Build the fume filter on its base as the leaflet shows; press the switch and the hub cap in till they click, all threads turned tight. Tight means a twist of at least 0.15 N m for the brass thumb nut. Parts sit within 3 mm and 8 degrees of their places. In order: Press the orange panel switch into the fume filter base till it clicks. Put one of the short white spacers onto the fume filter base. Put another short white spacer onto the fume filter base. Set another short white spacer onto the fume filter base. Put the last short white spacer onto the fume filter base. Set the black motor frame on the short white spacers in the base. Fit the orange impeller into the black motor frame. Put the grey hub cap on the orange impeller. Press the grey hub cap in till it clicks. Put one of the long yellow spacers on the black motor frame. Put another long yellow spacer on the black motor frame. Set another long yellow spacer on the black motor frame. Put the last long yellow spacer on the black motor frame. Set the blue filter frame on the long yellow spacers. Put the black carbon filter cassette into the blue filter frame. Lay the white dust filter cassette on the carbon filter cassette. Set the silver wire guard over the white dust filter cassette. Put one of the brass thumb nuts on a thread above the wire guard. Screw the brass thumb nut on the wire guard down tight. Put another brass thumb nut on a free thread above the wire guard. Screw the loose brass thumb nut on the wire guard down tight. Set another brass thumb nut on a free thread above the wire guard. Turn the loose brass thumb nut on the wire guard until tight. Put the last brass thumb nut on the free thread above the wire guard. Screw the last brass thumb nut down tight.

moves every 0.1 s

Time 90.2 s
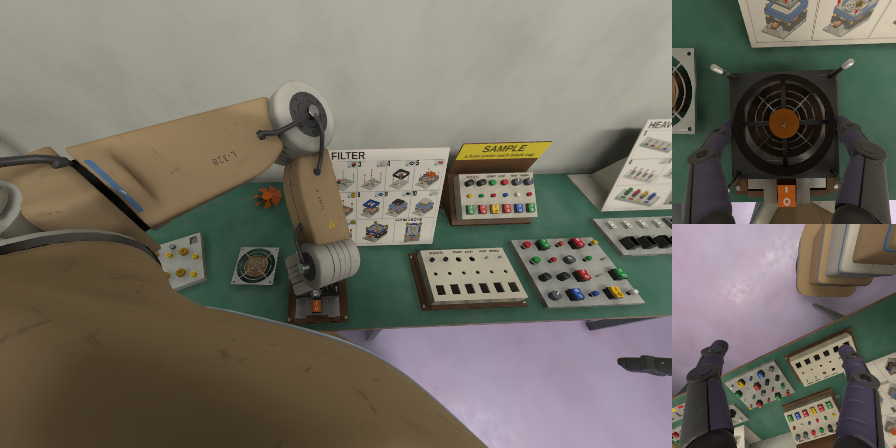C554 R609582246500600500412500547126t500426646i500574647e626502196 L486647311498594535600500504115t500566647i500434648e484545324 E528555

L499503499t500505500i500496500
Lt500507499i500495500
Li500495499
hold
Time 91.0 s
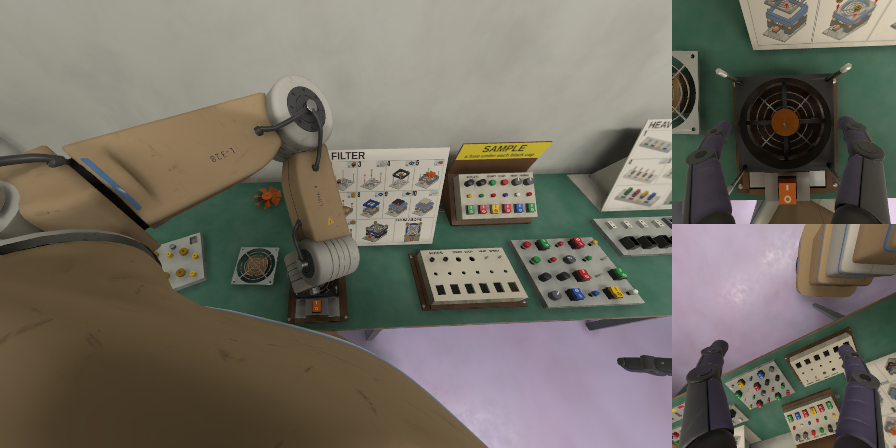C554 R609582246500600500412500547126t500426646i500574647e626502196 L485644312498594535600501504121t500569646i500431647e483541325 E528555

L477477518498498499500t500490500i500511500e466477524
L466483528497498499500t500493500i500511500e438484536
L454490538497498499500t500495500i500511500e411489539
L448497544496497499500t500495500i500511500e392489528
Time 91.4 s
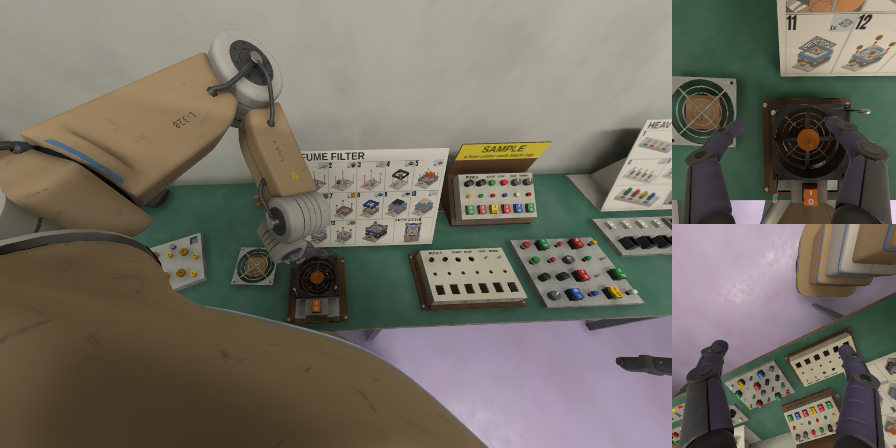C554 R609583246500600500412500547126t500426646i500574647e626502196 L472638322498595531600500507094t500557646i500446647e460535337 E528555

L449501548496497499500t500494500i500511500e382497513
L453501550496497499500t500493500i500511500e383507495
L456501555496497499500t500492500i500509500e397515480
L458502559495497500500t500492500i500505500e426517476
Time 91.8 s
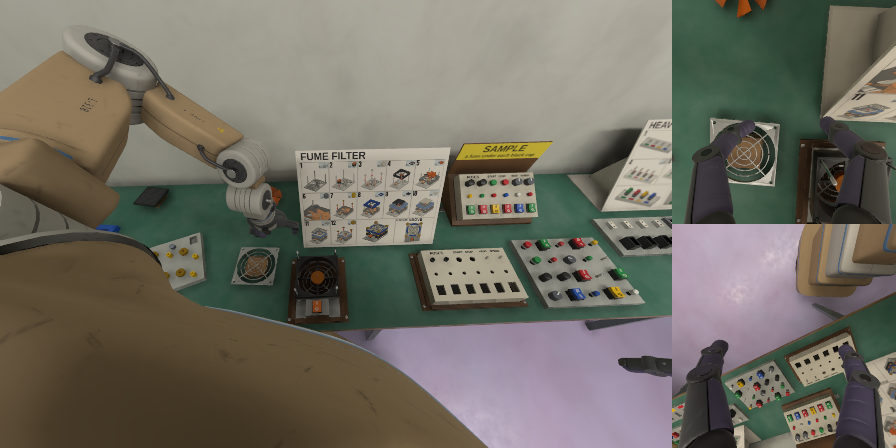C554 R609582245500600500412500547126t500426646i500574647e627502195 L456638340498597526599499511076t500550646i500458647e416535337 E528555

L462502564496497500500t500492500i500503500e460512482
L469502565496497500500t500492500
L477501564497497499500t500501500i500508499
L482502561497497499500t500499500i500501500
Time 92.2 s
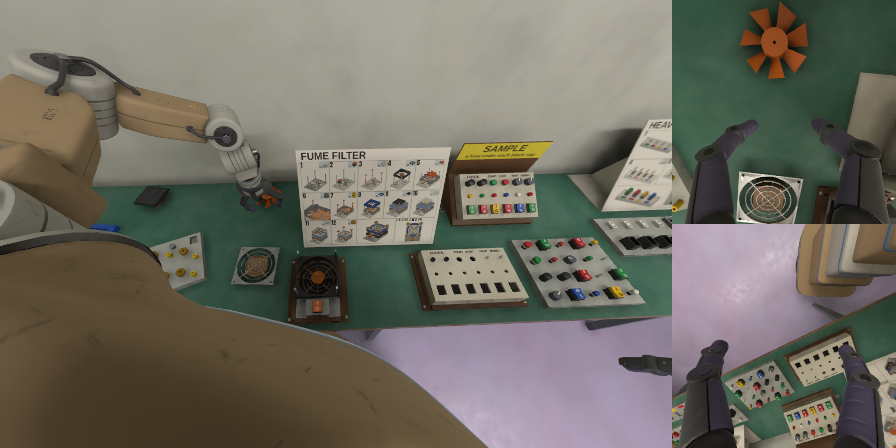C554 R610582246500600500412500547126t500426646i500574647e627502195 L443639366498598518599500516062t500540646i500462647e407538333 E528555

L485504553497498500500t500498500i500499500
L488507545498498500500
L492509531
L495510520500499501500
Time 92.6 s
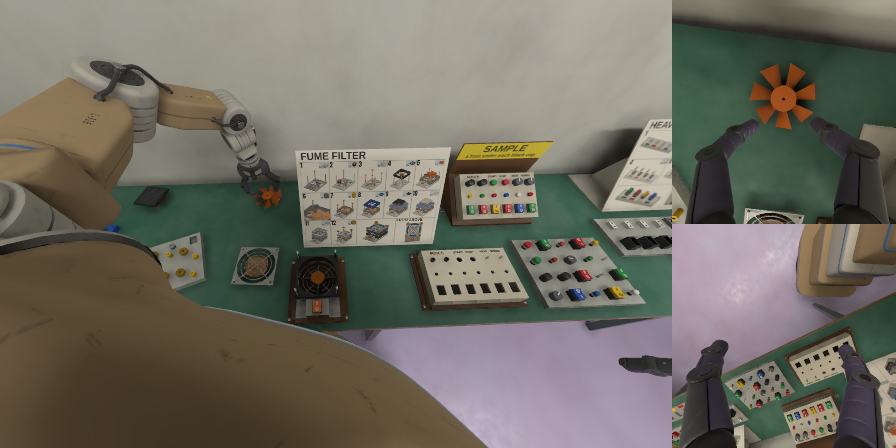C554 R609582245500600500412500547126t500426646i500574647e627502195 L436643388498599513598499519060t500539646i500463647e418542337 E528555

L497509510
L499508504
L500505500501500500500
hold
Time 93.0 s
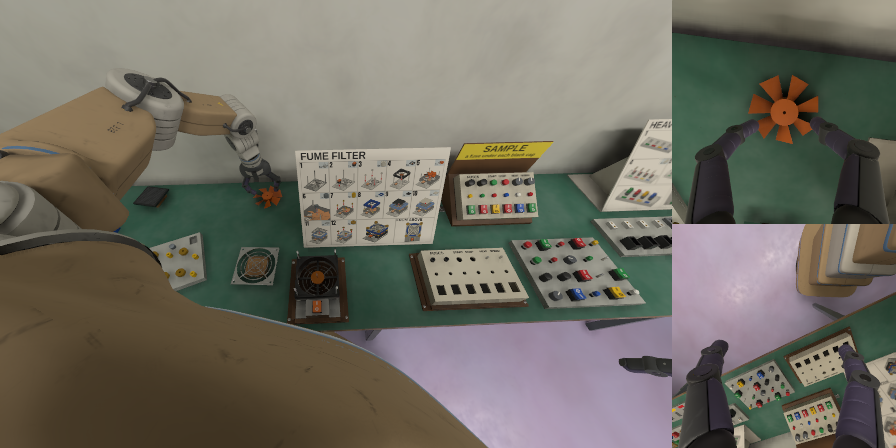C554 R609582245500600500412500547126t500426646i500574647e626502195 L436646391497599513598500520060t500539646i500462647e423546338 E528555

hold
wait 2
L500498498
L501498498
L501498498
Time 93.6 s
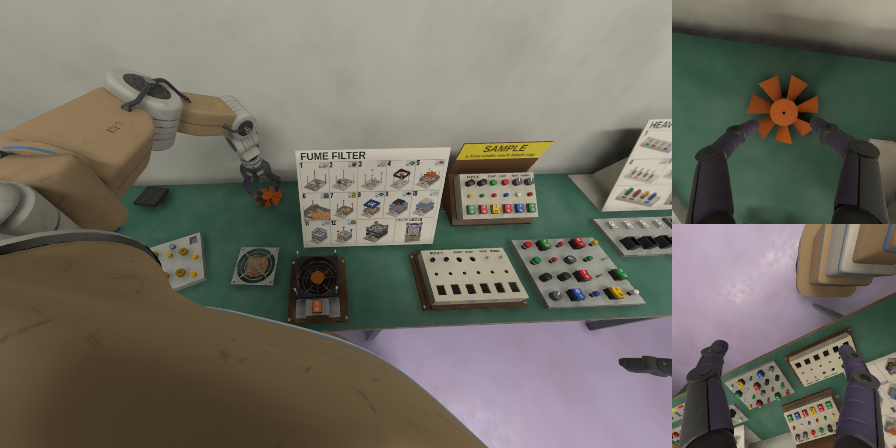C554 R609582245500600500412500547126t500426646i500574647e627502195 L436647391497599514598500520060t500539646i500462647e423546338 E528555

hold
L500498498
hold
L499500498
L499507498
L499513498
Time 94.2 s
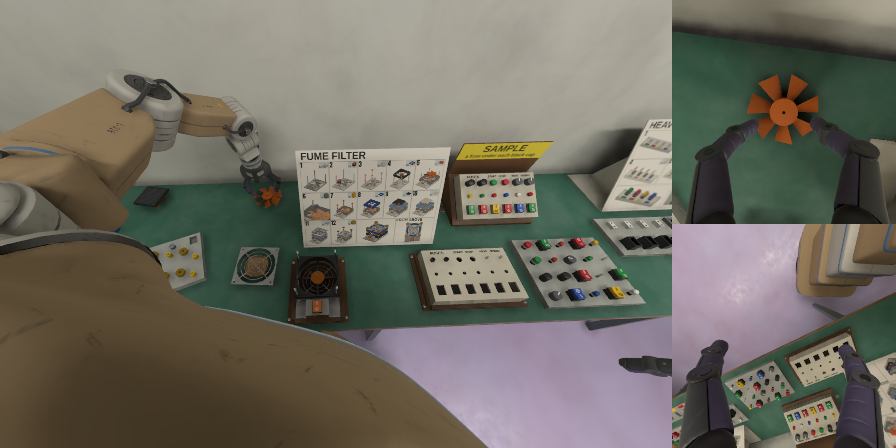C554 R609582245500600500412500547126t500426646i500574647e627502195 L436648391498599514598500520060t500539646i500462647e423547338 E528555

L500515498
L500514498t500492500i500508500
L500510498t500488500i500512500
L499506498t500488500i500512500
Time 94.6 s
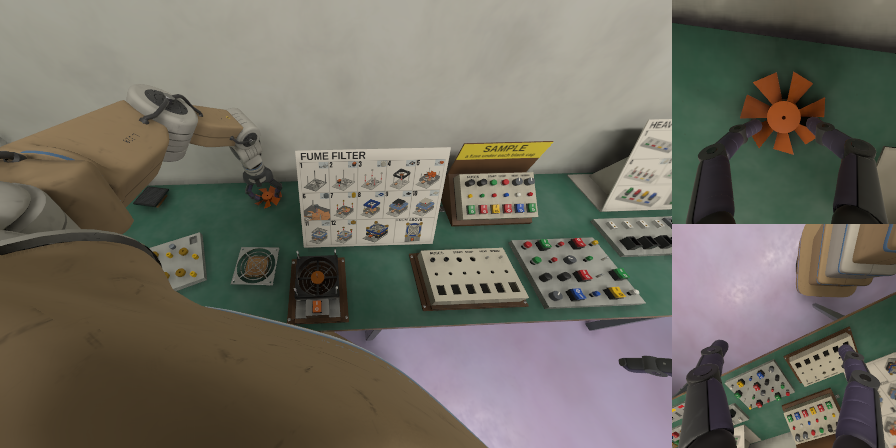C554 R609582245500600500412500547126t500426646i500574647e626502195 L436654391497599513598500520047t500532647i500468647e426552337 E528555

Lt500497499i500504499
L499500499t500492498i500512497
Lt500486496i500519494
L499499500t500485496i500521494
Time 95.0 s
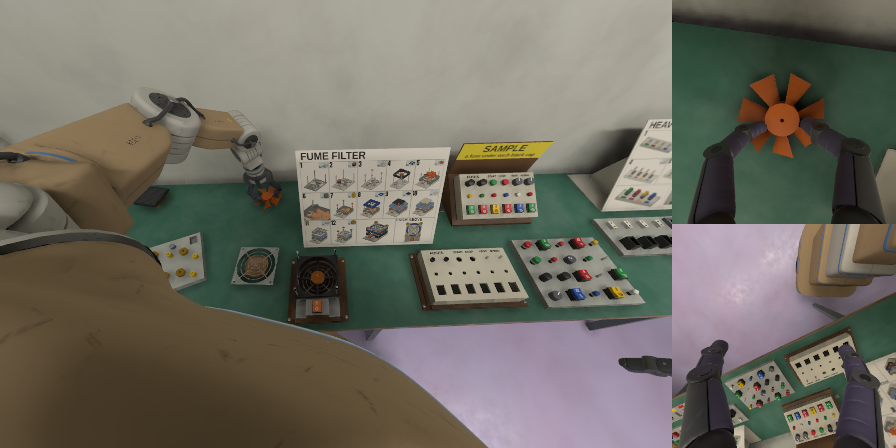C554 R609582245500600500412500547126t500426646i500574647e626502195 L436655391498599514598500520037t500527646i500474646e427552337 E528555

hold
Lt500488496i500520494
Lt500488497
hold
hold
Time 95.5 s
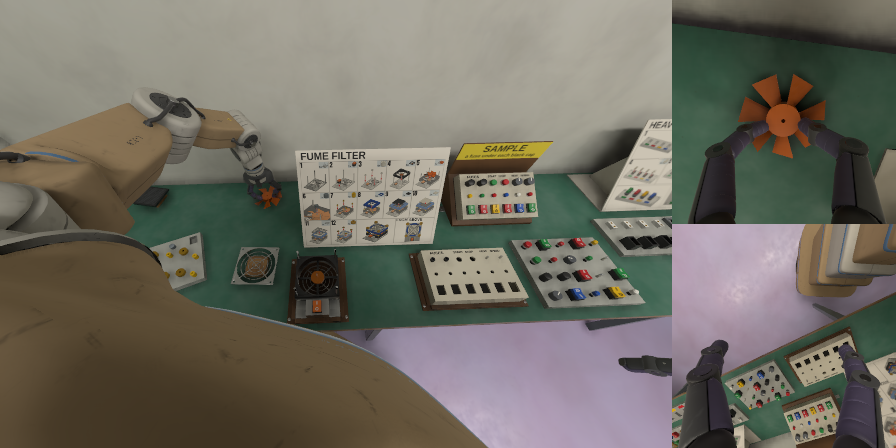C554 R609582246500600500412500547126t500426646i500574647e627502195 L436655391498599514598500520032t500524645i500475646e427552337 E528555

L500494498
L500486497
L501475492
L503469483500499500500
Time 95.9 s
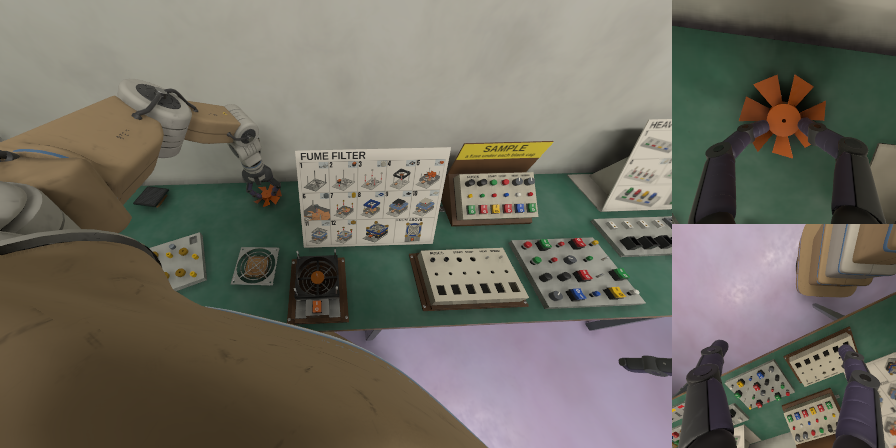C554 R609582245500600500412500547126t500426646i500574647e626502195 L436650390497599514598500520032t500524645i500476646e423548337 E528555

L508467469t500487496i500519494
L512470455499499500500
L515476443499498500500
L518481437
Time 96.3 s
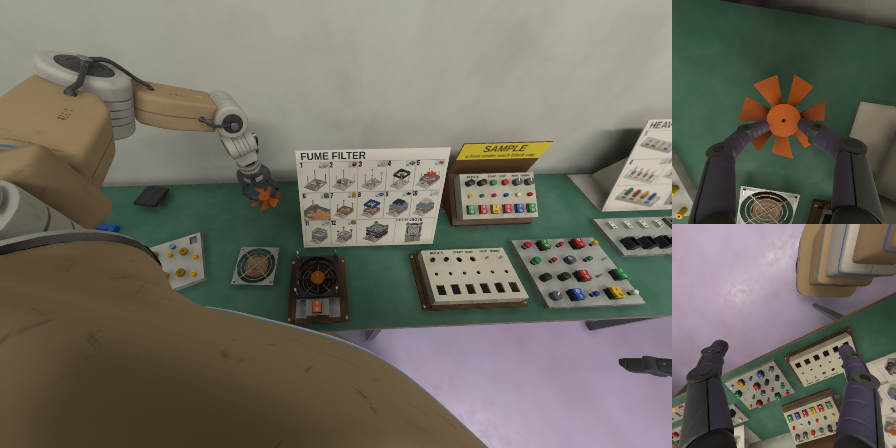C554 R609582245500600500412500547126t500426646i500574647e627502195 L440638374497599514598500522032t500524645i500476646e409539334 E528555

L523484433499498500500
L526485432499498500500e500492501
L531486436499498500500
L536486439499498500500
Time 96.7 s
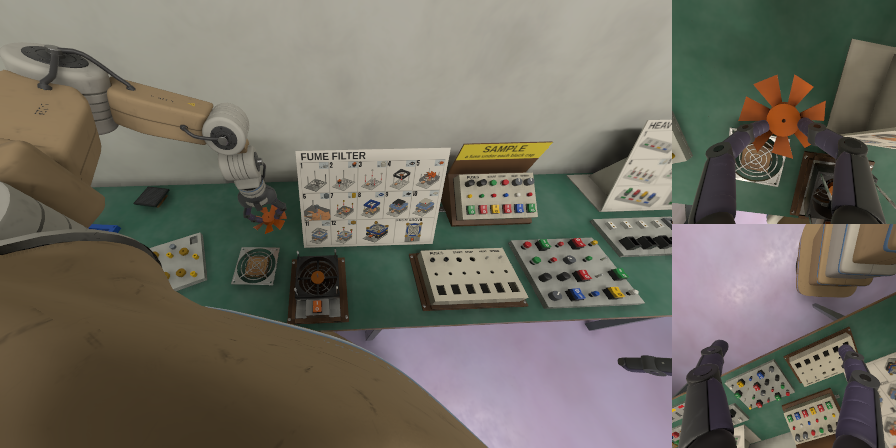C554 R610582246500600500412500547126t500426646i500574647e627502196 L451633348497599515597499524032t500524645i500476646e407536334 E528555

L543486442499497500500e550494518
Re500499501 L546487446e568488518
Re499502500 L548488451498498500500e581481513
L545491455499498500500e580484504
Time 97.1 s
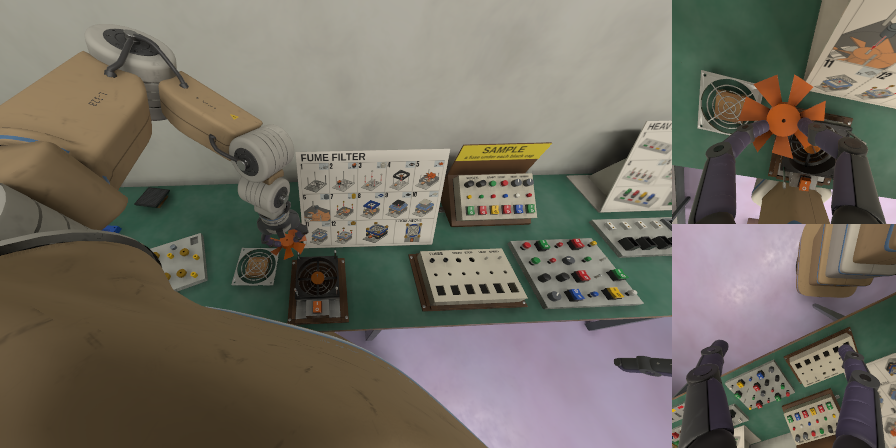C554 R609583245500600500412500547126t500426646i500574647e627502196 L469628326497599514596499527032t500524645i500476646e433532340 E528555

L542493461499498500500e573486496
L535501466e563494490
L526509476499499500500e547502489
L517516483e530512492
